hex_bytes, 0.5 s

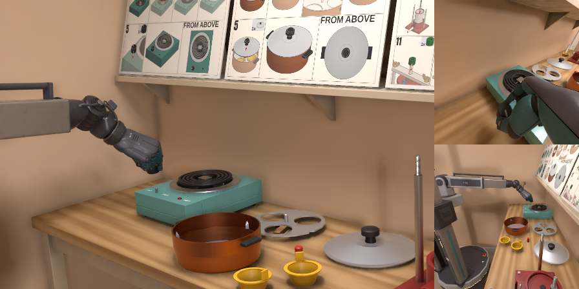R -202 414 1666, 10 84 53, 96 5 -26, 7, tips 15 27 122, 16 67 123, 7 32 70, -8 28 64, -17 31 56. Base. Camera 520, -2 22 98, 100 8 0

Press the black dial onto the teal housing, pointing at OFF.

70789E68464480AC3DFFF8188037F980080080080080080080180C7F6800800800800800800
